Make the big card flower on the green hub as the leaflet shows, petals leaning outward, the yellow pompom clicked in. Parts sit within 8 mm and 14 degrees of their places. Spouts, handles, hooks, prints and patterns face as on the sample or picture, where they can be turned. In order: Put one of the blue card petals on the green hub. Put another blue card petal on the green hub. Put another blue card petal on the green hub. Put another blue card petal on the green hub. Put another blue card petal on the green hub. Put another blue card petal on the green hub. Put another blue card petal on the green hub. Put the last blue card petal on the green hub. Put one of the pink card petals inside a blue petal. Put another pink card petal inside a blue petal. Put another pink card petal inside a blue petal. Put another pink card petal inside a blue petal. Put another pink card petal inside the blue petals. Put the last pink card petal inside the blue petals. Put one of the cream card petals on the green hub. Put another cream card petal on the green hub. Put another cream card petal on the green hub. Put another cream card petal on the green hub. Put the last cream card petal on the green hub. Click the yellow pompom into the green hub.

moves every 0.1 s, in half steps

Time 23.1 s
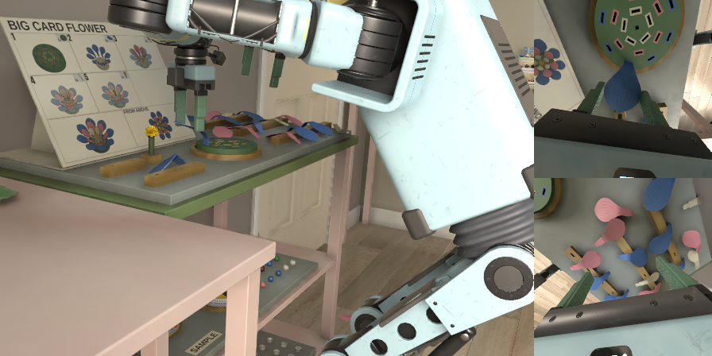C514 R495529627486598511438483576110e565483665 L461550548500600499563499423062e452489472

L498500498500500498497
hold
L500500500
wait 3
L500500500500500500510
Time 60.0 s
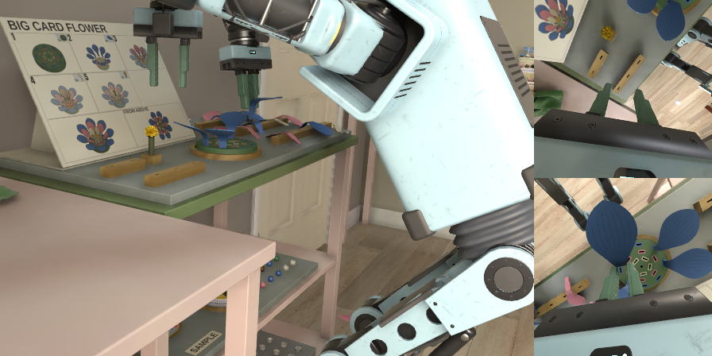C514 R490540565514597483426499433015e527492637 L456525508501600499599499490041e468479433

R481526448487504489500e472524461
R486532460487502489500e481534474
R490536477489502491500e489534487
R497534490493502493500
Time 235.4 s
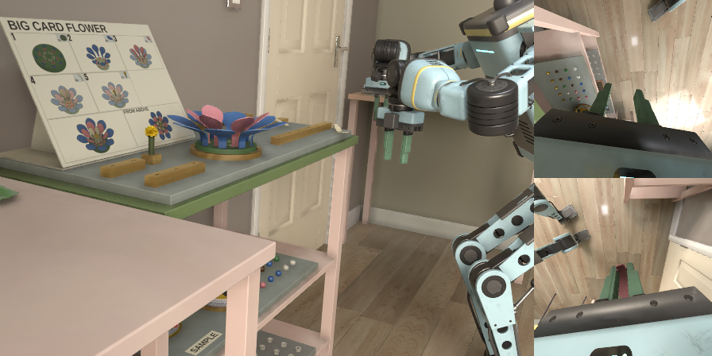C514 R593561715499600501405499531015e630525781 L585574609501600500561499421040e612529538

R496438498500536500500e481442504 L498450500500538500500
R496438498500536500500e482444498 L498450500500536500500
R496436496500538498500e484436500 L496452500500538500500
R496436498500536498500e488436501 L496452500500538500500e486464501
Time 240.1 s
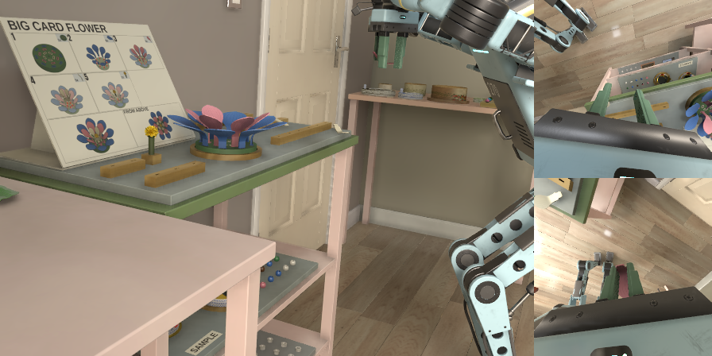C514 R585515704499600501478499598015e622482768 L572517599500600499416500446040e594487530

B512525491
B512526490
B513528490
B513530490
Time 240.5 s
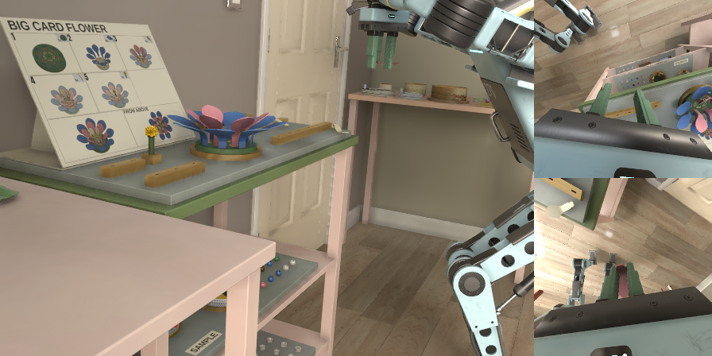C514 R580515696499600501481499598015e619482759 L564517592500600499414500449040e584487522

B514531489
B515532488
B516534488
B516535487
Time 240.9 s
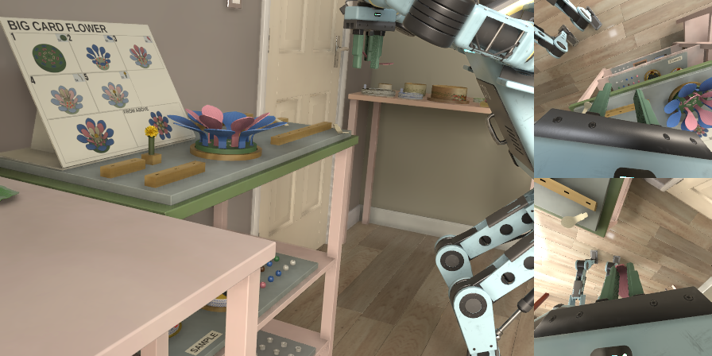C514 R574515686499600501485499599015e615482748 L554517583500600499412500452040e571487512

B516535487
B517537487
B517538487
B518538486
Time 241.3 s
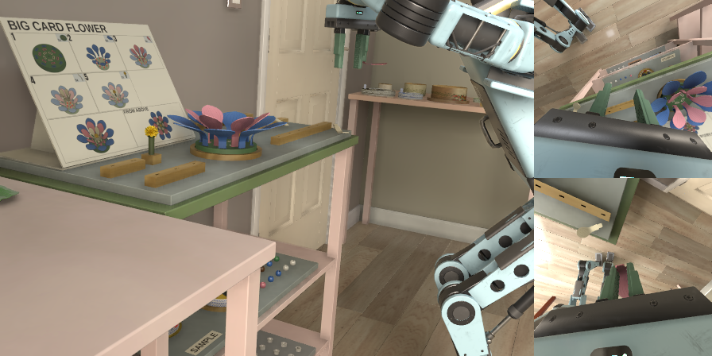C514 R566515676499600501489499599015e610482735 L543517574500600499410500455040e557487502

B518538486
B518539486
B518540485
B518540485
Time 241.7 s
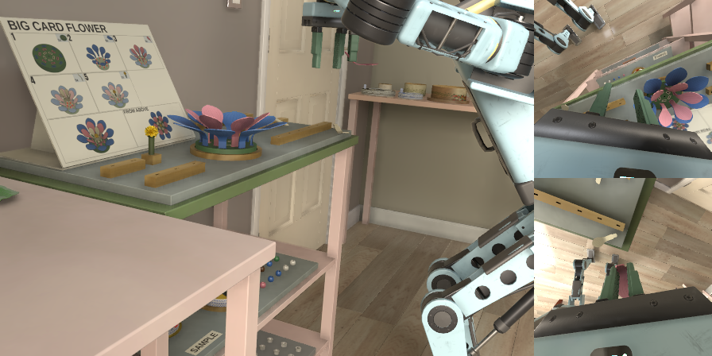C514 R559515666500600501492499600015e604482723 L531517565500600499409500459040e540487492

B518540486
B518540486
B518539486
B518539485
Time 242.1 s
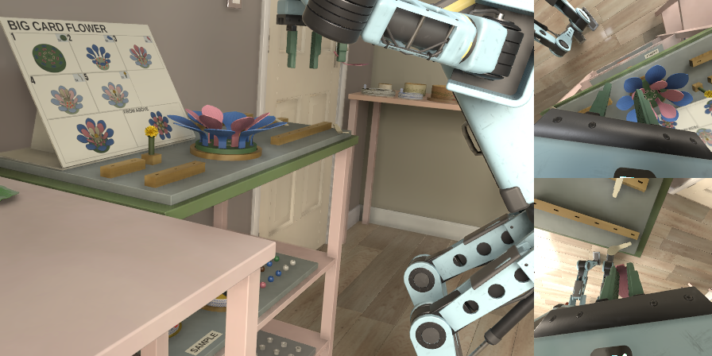C514 R549515654500600501497499600015e597482710 L516517554500600499407500463040e524487482

B518539486
B518538486
B518538486
B517537487
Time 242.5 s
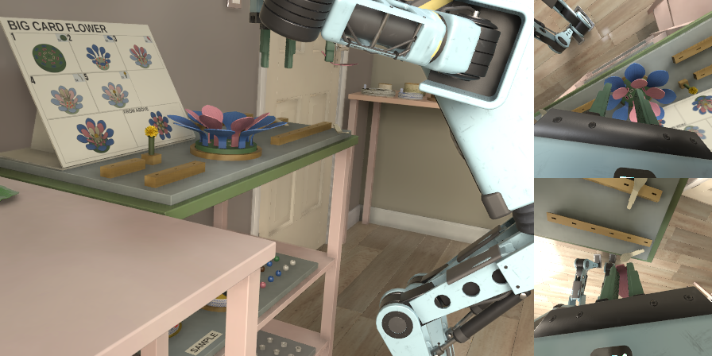C514 R540515644500600501502499600015e590482698 L503517546500600499405500468040e507487474

B516536487
B516535487
B516534487
B515533488
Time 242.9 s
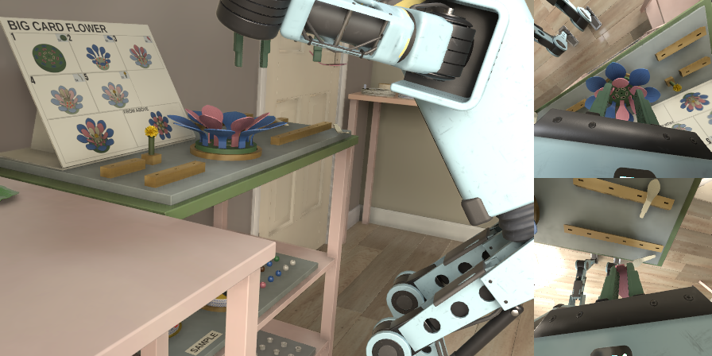C514 R531515635500600501506499600015e584482687 L490517539500600499404500471040e492487466

B514532489
B513530490
B513528490
B512526490
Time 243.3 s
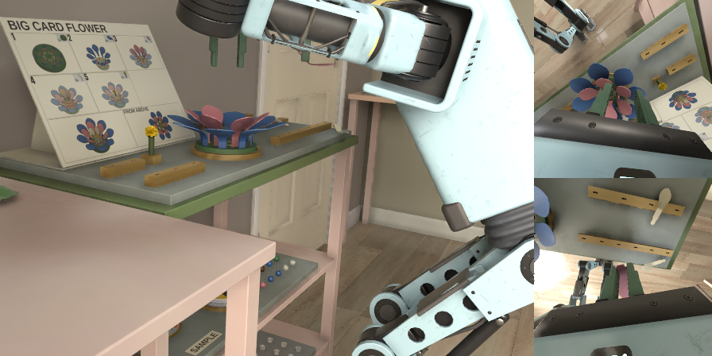C514 R523515628500600501509499600015e577482678 L479517533500600499403500474040e478487460

B512525491
B511524492
B510522492
B509520493
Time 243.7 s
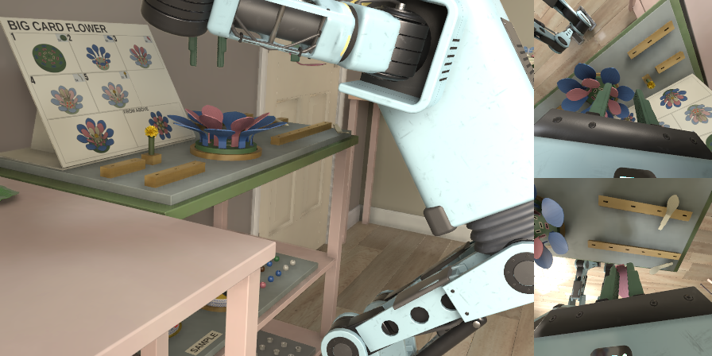C514 R516515623500600501512499599015e572482671 L470517528500600499403500477040e467487456

B508518493
B507515494
B506513495
B505511496
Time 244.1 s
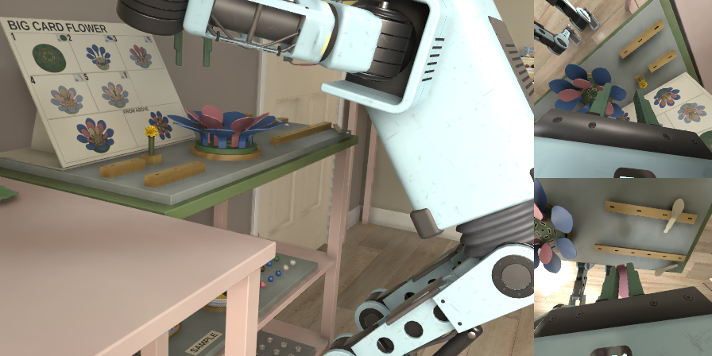C514 R512515619500600501513499599015e569482666 L464517526500600499402500479040e460487454

B504509497
B503507498
B502505498
B501503499
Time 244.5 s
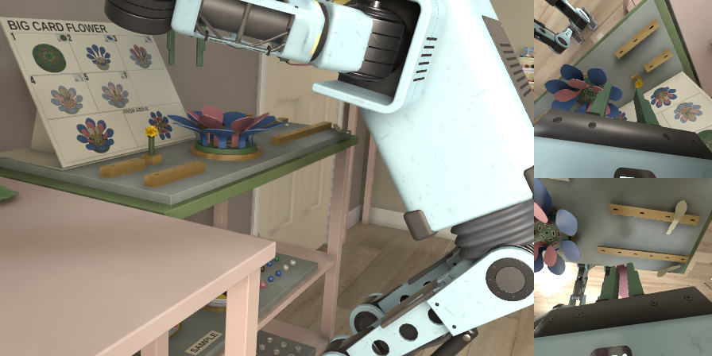C514 R510515617500600501514499599015e567482664 L461517525500600499402500480040e457487452

hold
hold
hold
R496500498496504504500 L504500504504496498526
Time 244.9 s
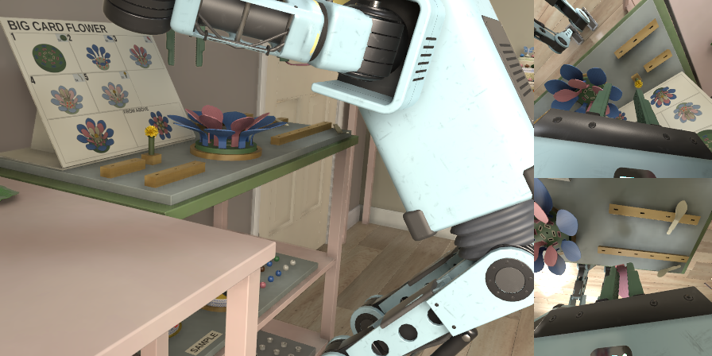C514 R510515617500600501514499599015e567482664 L461517525500600499402500480040e456487452

R493502493489508507500 L507500511510490497500
R491504489485510511500 L513502515515486495500
R489504487482512514497 L516502520519482494500
R487504485478514516497 L520502524523478492500
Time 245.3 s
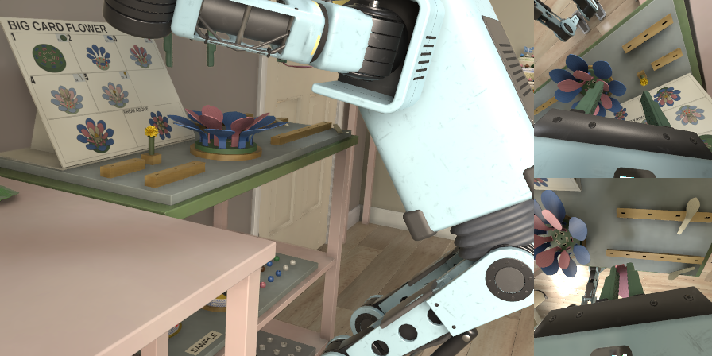C514 R508516615492599491521510597015e570485666 L464517528503599510405506470066e457488450

R486504482474516517497 L521500526523478490500
R484504480472516517497 L523500527525476489500
R482504482472516517497 L523502527525476487500
R482502482472516515500 L524502525525476487500
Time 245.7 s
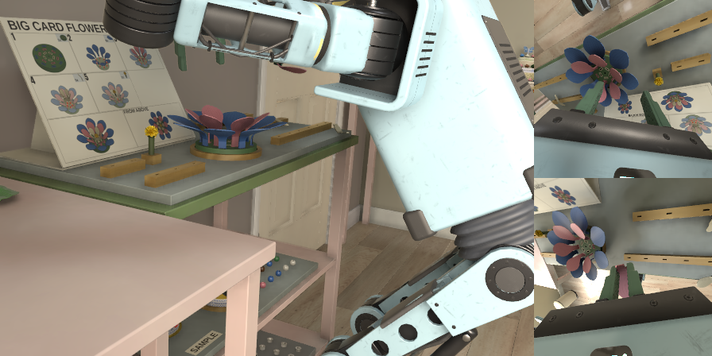C514 R504517611477594474530532590015e577490668 L469517534507596529413520456066e458492446

R484502482470518515500 L523500527526476485500
R486502482470516515500 L523498527526478485500
R486500482469514513500 L524498525524478482500e511510475
R484500482469514513500e534516505 L522498524524478480500
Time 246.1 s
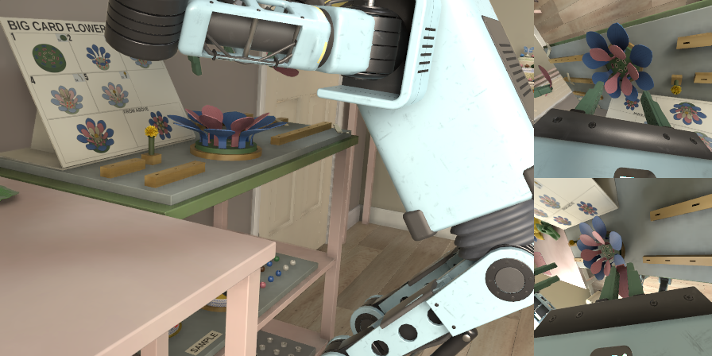C514 R501518607463582457535555576015e583496670 L474517539512587548425539447066e460495440

R486500482469514513500e532518503 L522498524524480480500
R486500484467514511500e530522503 L522500524524480480500
R486502484467512511500 L522500524522480478500
R486500484467512511500 L520498524523482476500
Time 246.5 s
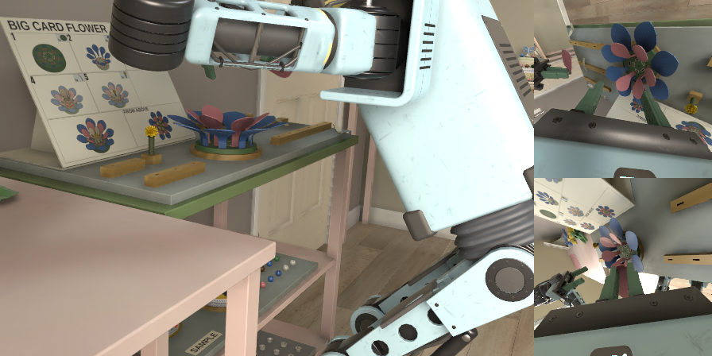C514 R498518603452566443536575556015e590500671 L479517545516575564442559444066e462498436

R486498484465512510500 L520496524523484476500
R486498484465510510500 L520496524523484476500
R487498485465508508500 L520496524523484476500
R487500485465506508497 L521498526523484474500
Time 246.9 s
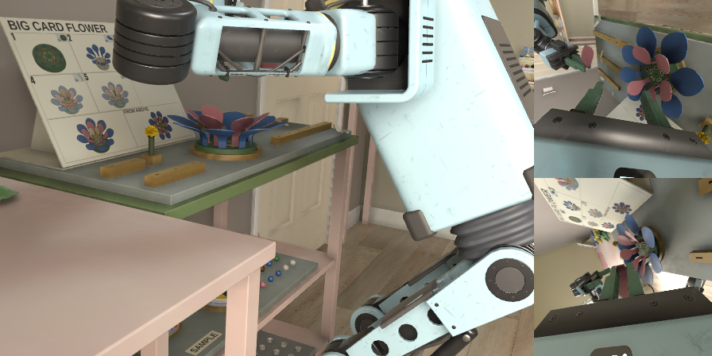C514 R494517600443546432533589532015e594506671 L484516550519560578461577450066e464502433

R486500484467506509497 L521498526523486474500
R487498487469506507497 L519496526523488472500
R489498487471504505500 L519496528521488472500
R491500489473504505500 L519496530521490472500
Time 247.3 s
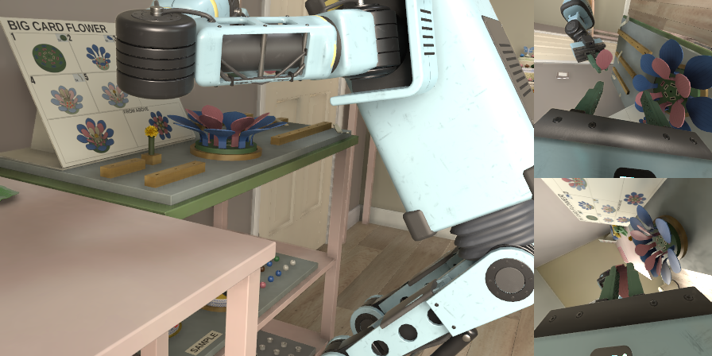C514 R492517597438526426529595508015e595513670 L488516556521542588484591461066e464507433

R491498493477502506500 L521496532521492472500
R493498493481502504500 L519498534521492472500e492530515
R495500493484502502500 L517496534521494472500
R496500496488500503500 L517496532519496474500
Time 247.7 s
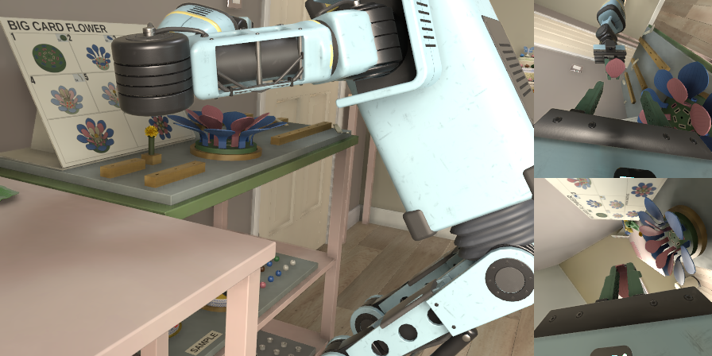C514 R490517595436513424526596495015e595519669 L492515562522525594503596474066e463514437

R498498498490500503500 L513496531517496476500
L509498531514496479500
R500500498 L507500531512498483500
L508500535507498491500
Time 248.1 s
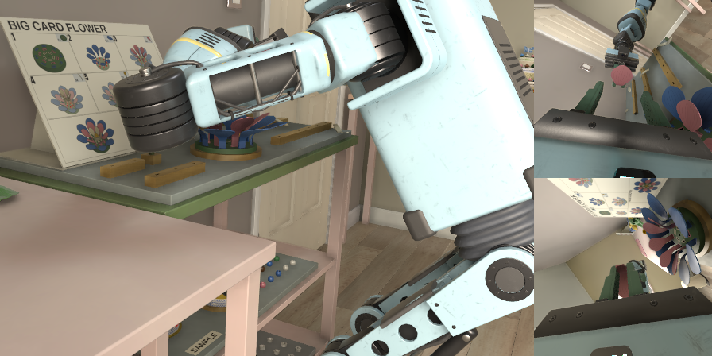C514 R490517595436508424525596489015e595521668 L495514570523508597522596486066e463527444

L508502539
L506504537500500500500
L505502527
L505500513
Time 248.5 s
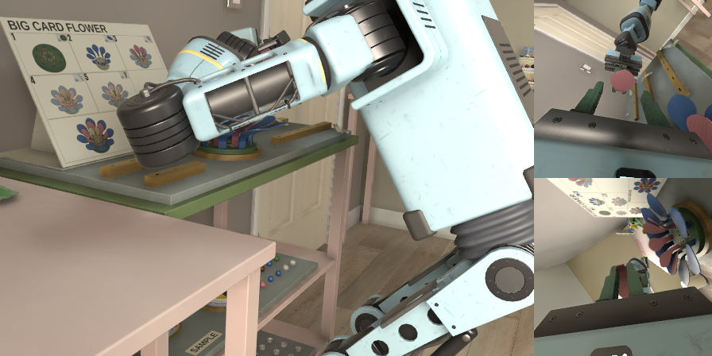C514 R490517595436508424525596489015e595521668 L497514578523507597524596487066e462533454

L502500504
hold
hold
hold
L503500510500498500500
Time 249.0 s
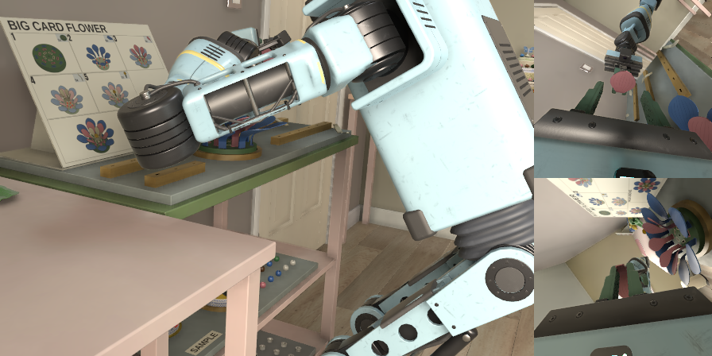C514 R490517595436508424525596489015e595521668 L497514578523507597523596487066e462534455

L508500523
L509500529498498500500e496514540
L507500527e496510536
L506502523e499510528
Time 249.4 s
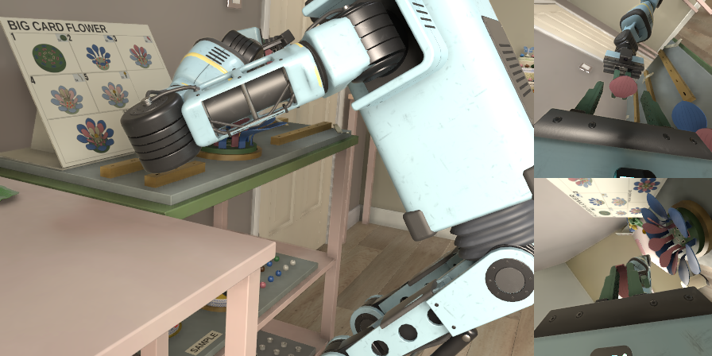C514 R490517595436508424525596489015e595521668 L498514584522508597524596487066e461537462

L504502519e502508522
L503502514e500506516
L501502510e501504512
Le499502506
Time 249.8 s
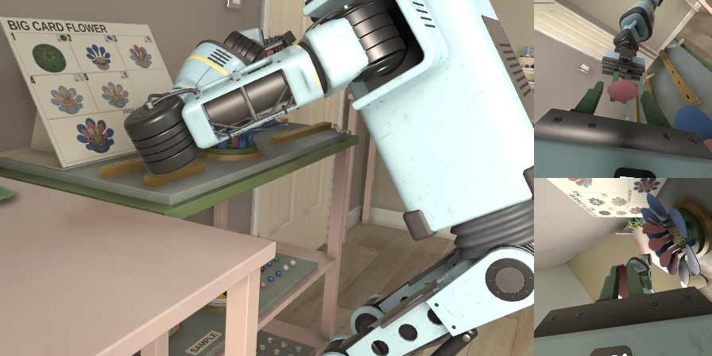C514 R490517595436508424525596489015e595521668 L499515587521508597524596487066e461538466

hold
hold
L500498500500498500497
L500500500500498500497
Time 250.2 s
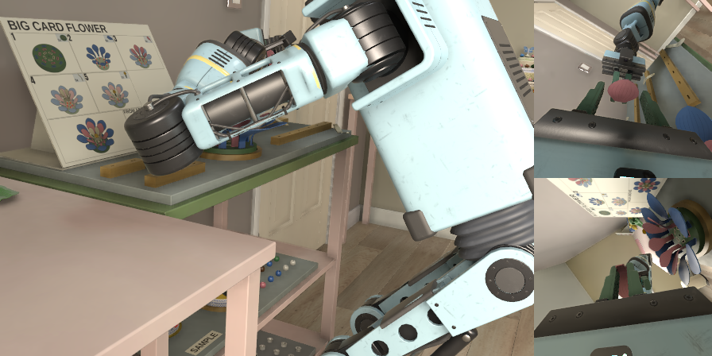C514 R490517595436508424525596489015e595521668 L499515587521508597524596487064e461539467

L500500500500500500497
L500500500
L500500500500500500497
hold
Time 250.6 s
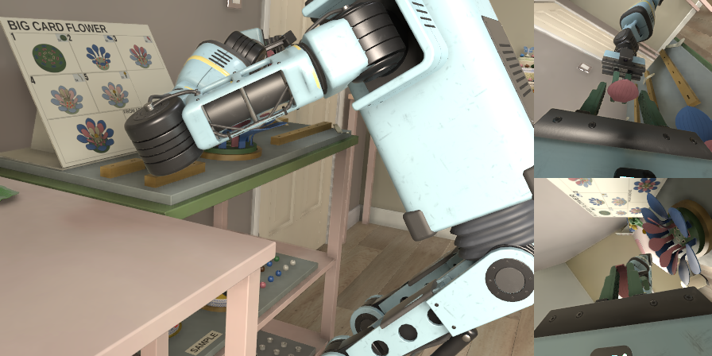C514 R490517595436508424525596489015e595521668 L499515587521508597524596487058e462539467

L500500500500500500497
hold
L500500500500500500497
hold
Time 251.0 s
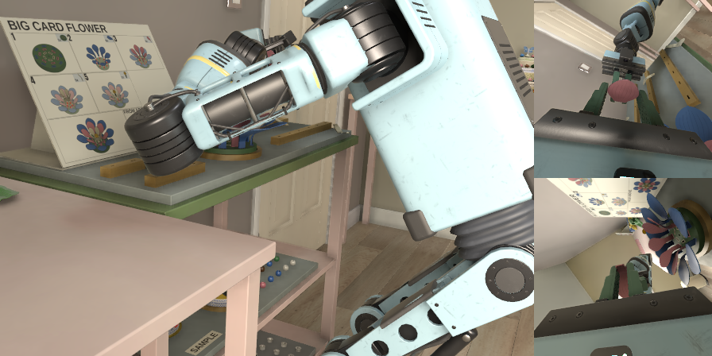C514 R490517595436508424525596489015e595521668 L499515587521508597524596487052e462539467

L500500500500500500497
hold
R500500500500500500513 L500500500500500500497
L500500500500500500497
L500500500500500500497
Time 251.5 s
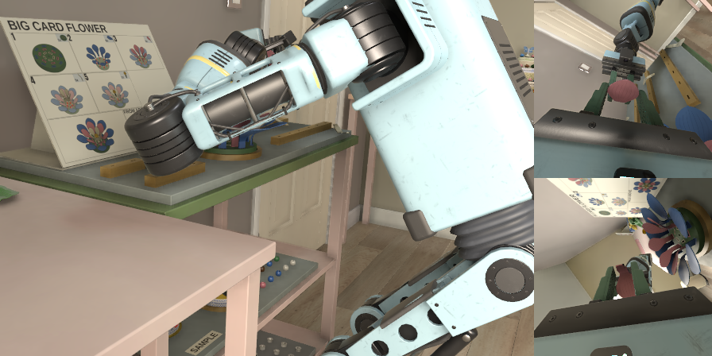C514 R490517595436508424525596489028e595521668 L499515587521508597524596487051e462539467

L500500500500500500497
R500500502 L500500500500500500497
R503500506 L500500500500500500497
R509498511 L500500500500500500497
R514498516e520488502 L500500500500500500497
